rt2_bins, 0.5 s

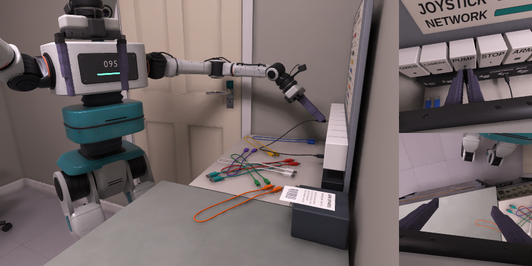R 351 -128 1133, 0 0 -100, 0 100 0, 128. L 597 638 952, 67 24 -70, 34 -94 0, 11. Base. Camera 1013 -391 1193, -71 64 -27, 68 73 -4

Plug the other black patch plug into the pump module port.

0 128 128 128 128 128 128 0 136 131 127 128 128 128 255 128 128 128
